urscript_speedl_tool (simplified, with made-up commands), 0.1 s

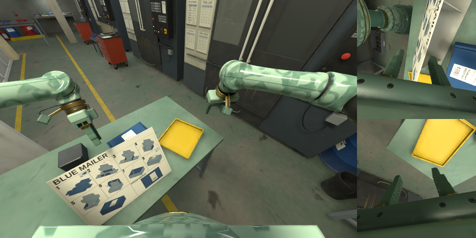R 166 368 410, -3 96 29, -99 1 -12, 60. L -312 383 259, 31 87 -39, -53 50 69, 50. Base. Head 0 46. Camera 722, 0 72 69, 100 0 0

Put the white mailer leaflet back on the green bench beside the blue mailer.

right: speedl(in_tool([0.000, 0.000, 0.000, 0.00, 0.00, 0.00]), a=5)
right: rq_move(116)
left: speedl(in_tool([0.192, -0.086, 0.009, 0.00, 0.00, 0.00]), a=5)
left: rq_move(128)
set_base([0.000, 0.000, 0.00])
set_head([0.00, 0.00])
